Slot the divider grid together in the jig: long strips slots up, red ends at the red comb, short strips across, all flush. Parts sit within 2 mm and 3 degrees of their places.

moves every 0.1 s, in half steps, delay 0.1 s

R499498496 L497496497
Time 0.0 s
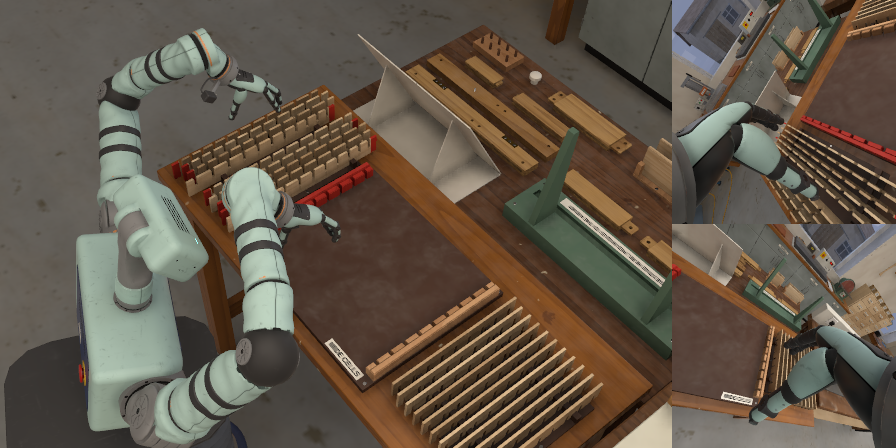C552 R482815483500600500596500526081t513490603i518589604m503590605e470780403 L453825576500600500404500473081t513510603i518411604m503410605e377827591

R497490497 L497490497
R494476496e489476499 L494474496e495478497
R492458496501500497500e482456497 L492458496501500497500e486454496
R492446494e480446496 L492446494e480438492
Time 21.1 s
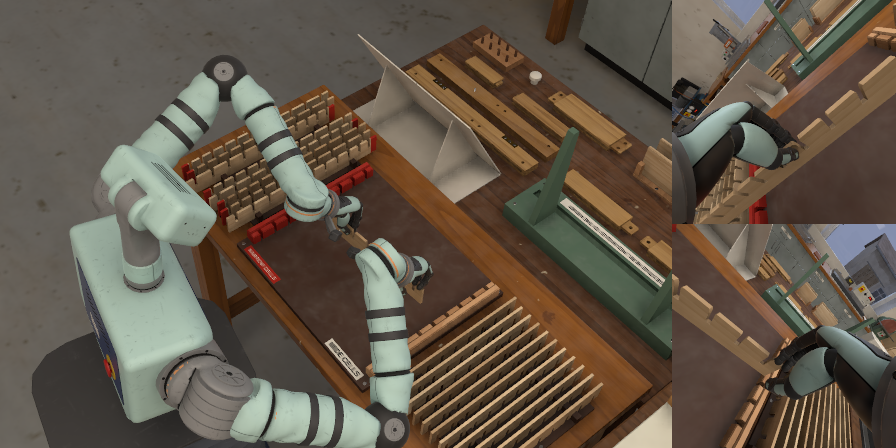C552 R533861488500600501580500560020t513523605i518555605m504556605e515853408 L503866530506600501429505430002t512468604i517455606m503454605e442790563

R496532499 L506538481
R496526501 L501532496
R498516501 L498522501
R497508499 L498510501
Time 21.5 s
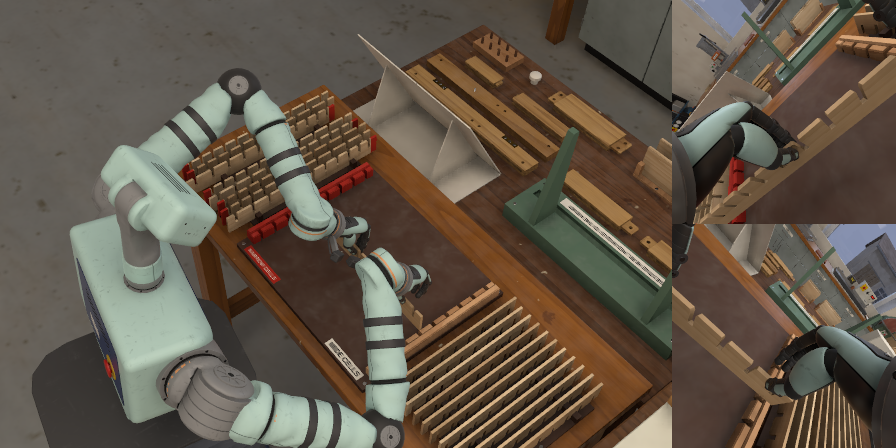C552 R533868488500600501580500560020t513523605i518555605m504556605e513857407 L507874522506600500422505438002t512468604i517455605m503454605e447795560

L498502501500502500500
hold
hold
hold
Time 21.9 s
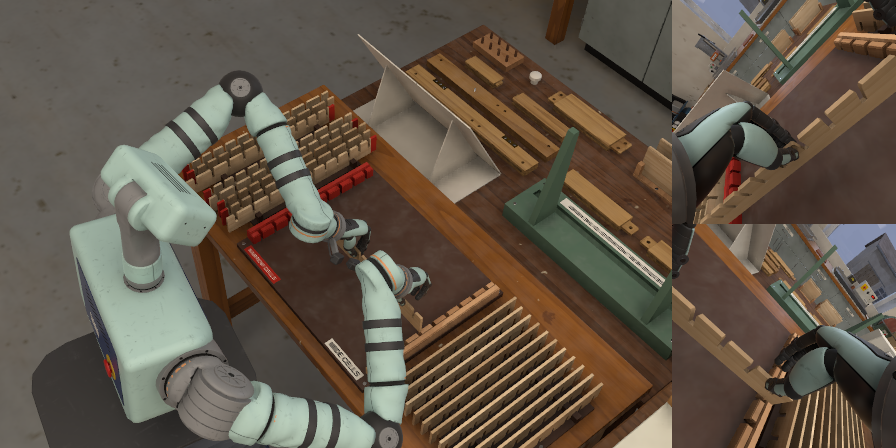C552 R533870488500600501580500560020t513523605i518555605m504556605e513858406 L507876522506600500422505438002t512468604i517455605m503454605e447796560

L497496499
R498496501
R496496501 L496496501
R496496501
hold
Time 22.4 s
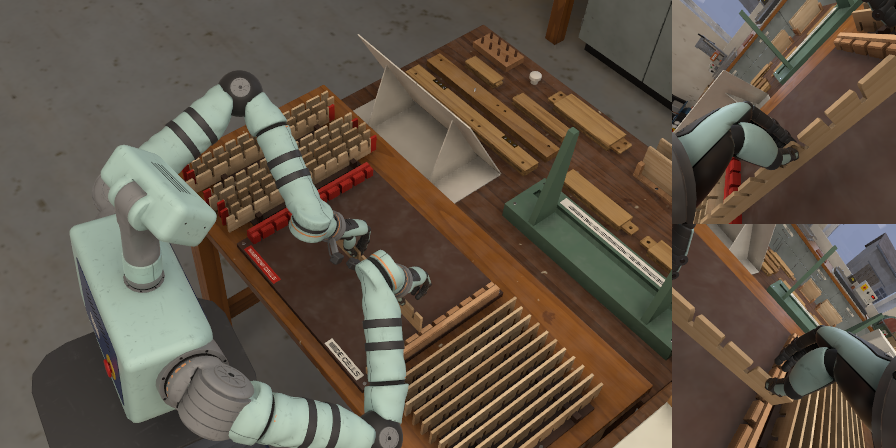C552 R533870488500600501580500560020t513523605i518555605m504556605e513858407 L507876522506600500422505438002t512468604i517455605m503454605e447796560

hold
R497506499 L500500500500498500500
R497516499497498499500 L499504498503496501500
R497526499 L499504498
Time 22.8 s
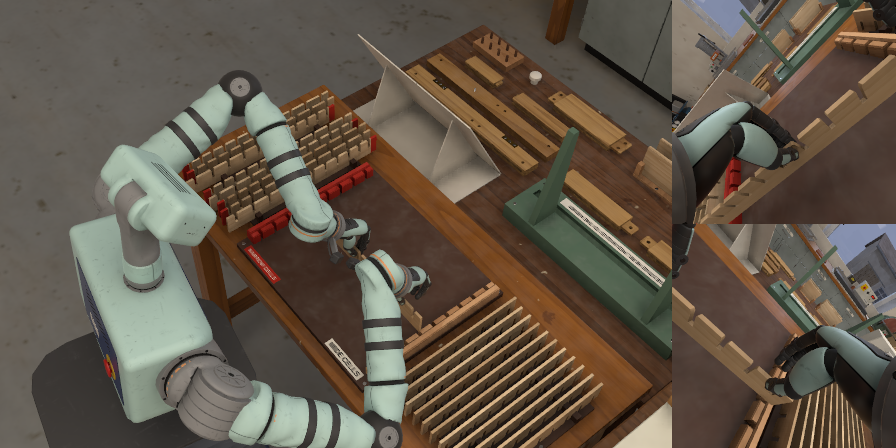C552 R532870488500600501580500560020t513523605i518555605m504556605e512858407 L507876522506600500422505438002t512468604i517455605m503454605e447797560

R497532499500500500500t500504500i500497500m500497500 L500502500501498502500
R498524501t500506500i500495500m500495500
R498510501t500506500i500495500m500495500
Rt500506500i500495500m500495500
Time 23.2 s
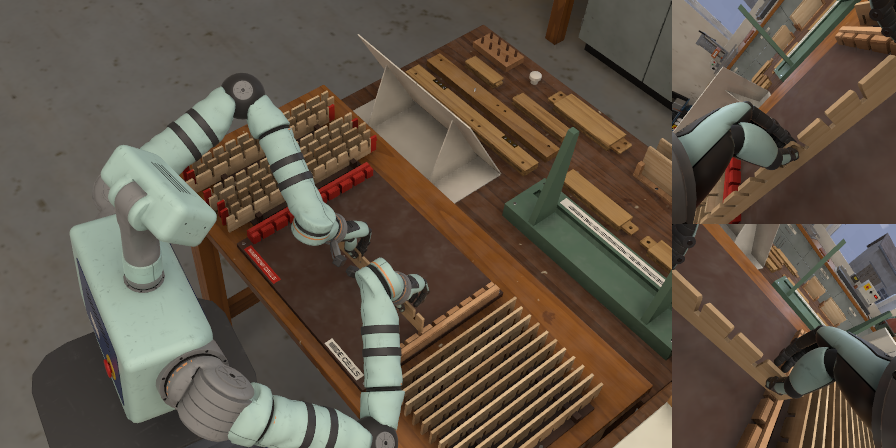C552 R533877489500600500580500560015t513526605i518553605m504553605e511861406 L508878522505600501423504437002t512468604i517455605m503454605e449797559

Rt500505500i500495500m500495500
Rt500505500i500495500m500494500 L497496499
Rt500506500i500494500m500494500
Rt500503499i500498499m500499499
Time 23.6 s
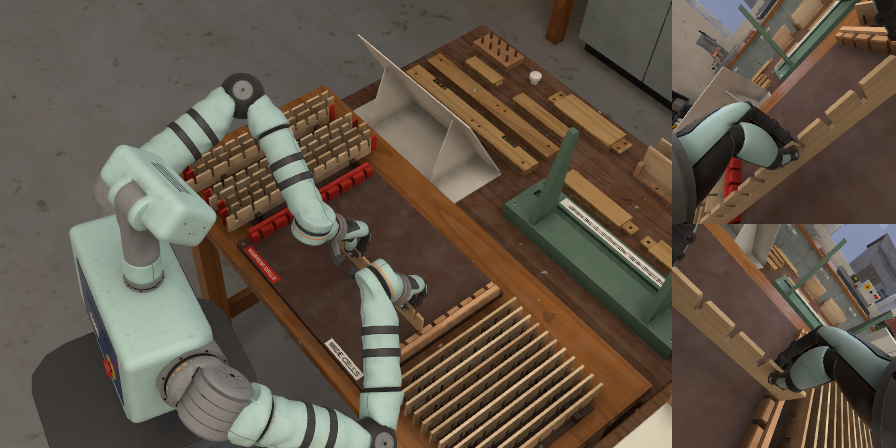C552 R533877489500600500580500560004t513531605i518548606m504547606e510862406 L507878522505600501423504436002t512468604i517455605m503454605e449797559

Rt501508497i500496498m500499498
Rt501512495i499494497m500497497
Rt501513495
Rt501511496
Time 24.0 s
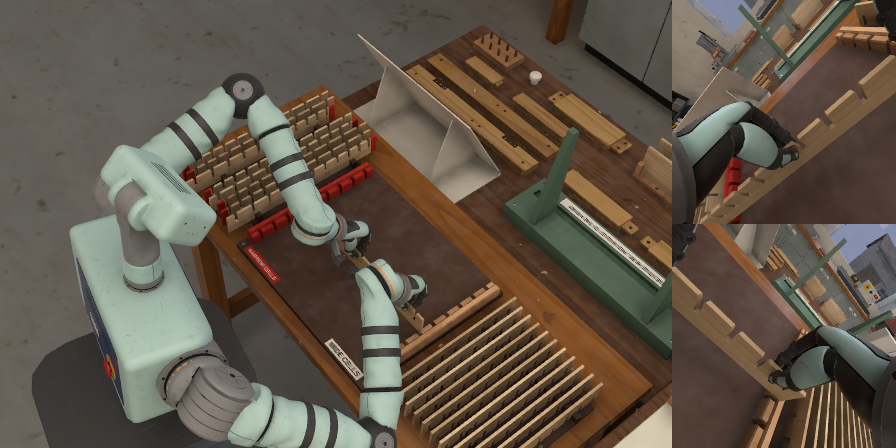C552 R533877488500600500580500560002t513532605i518547606m503547605e510862406 L507878522505600501423504437002t512468604i517455605m503454605e449797559

Ri500493497
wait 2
R497498499 L497498499502500499500
R497500499
R497500499501500497500 L497500499
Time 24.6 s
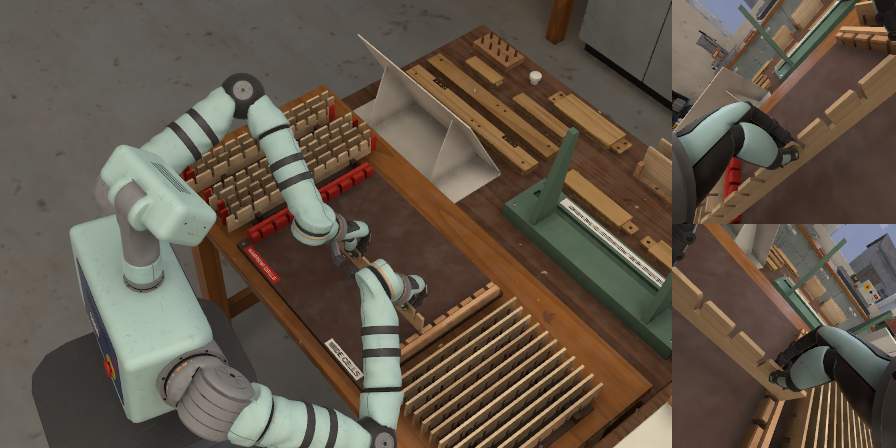C552 R533877488500600500580500560002t513533605i518547605m503547605e510862405 L507878522505600501423505436002t512468604i517455605m503454605e449797559

R497500499
R497504499 L498504501501500497500
R497508499 L498508501
R497512499 L497512499
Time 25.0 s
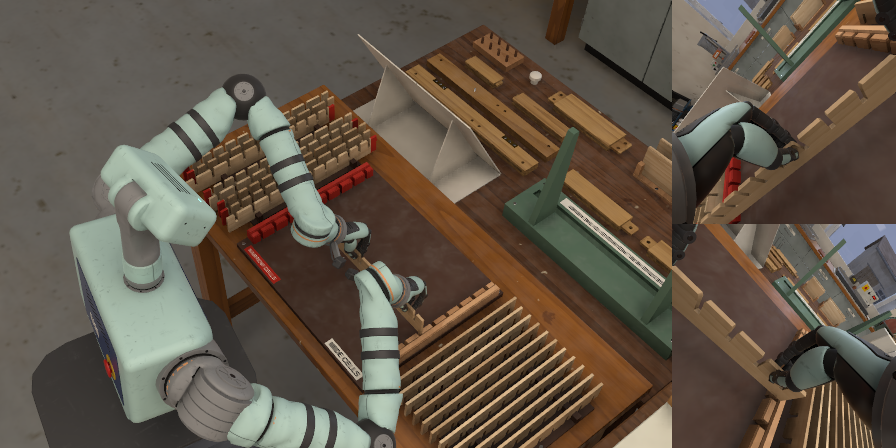C552 R533878488501600500580499560002t513533605i518547605m503547605e510863405 L507879522506600502423506437002t512468604i517455605m503454605e449798559

R497514499 L497514499
R497518499 L498516501
R497520499 L496520501
R496520501 L496522499
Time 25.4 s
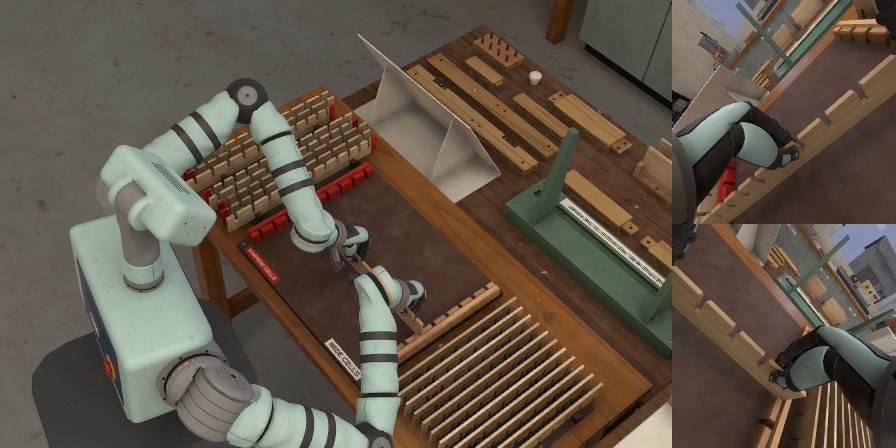C552 R533882488501600500580499560002t513533605i518547605m503547605e509864404 L508882522506600502423506437002t512469604i517455605m503454605e450800558

R497518499 L497520499
R497510499 L497510499
R497502499
L498498501
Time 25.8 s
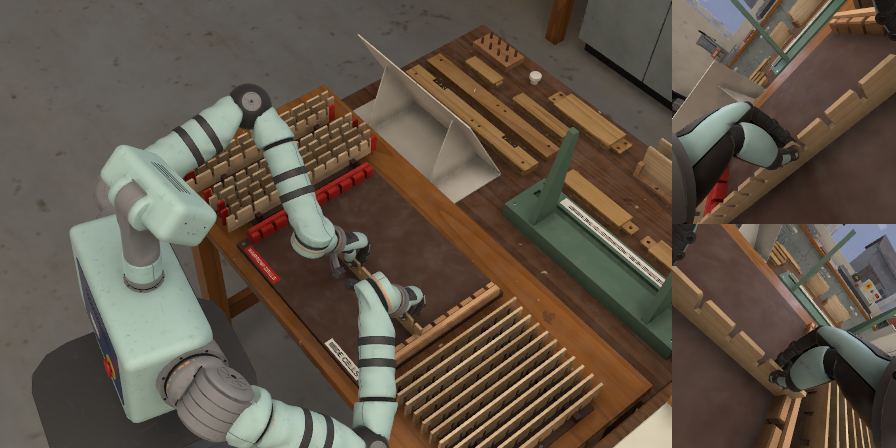C552 R532886488501600500580499560002t513533605i518547605m503547605e507866403 L507887522506600502423506437001t512468604i517455605m503454605e452803558

L498498501
Rt501508497i499495498m500497499 Lt502492498i500506498m500502500
Rt500503499i500498499m500499499 L498500501t501497499i500502499m500501500
R498500501t500499500i500501500m500501500 Lt500501500i500499500m500499500
Rt500499500i500501500m500501500 Lt500501500i500499500
R497498499t500498500i500502500m500502500 Lt500502500i500498500m500498500
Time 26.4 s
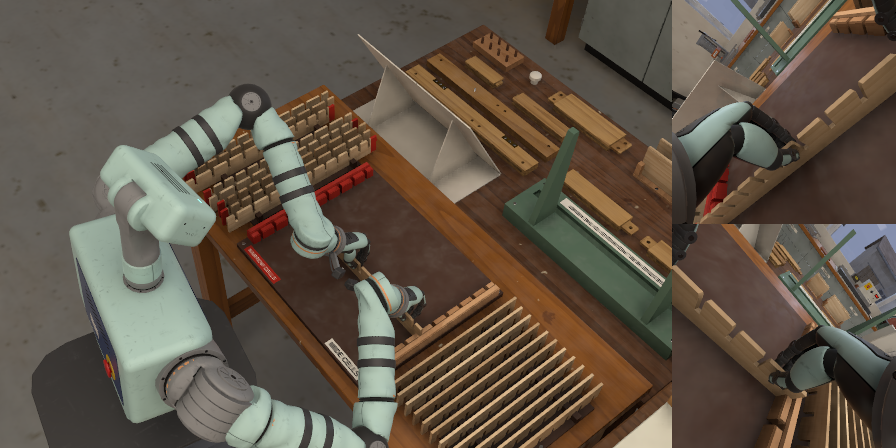C552 R532887488501600500580499560004t513531605i518548605m503548605e507866403 L507887522506600502423506437004t512470604i517454606m503453605e452803558

R497488499t500498500i500502500m500503500 L498490501t500502500i500498500m500497500
R498476501t500497500i500503500m500503500 L497478499t500503500i500497500m500497500
R500462500t500497500 L496464501i500497500
R503448503t500497500 L492458509500496500500t500501500i500497500
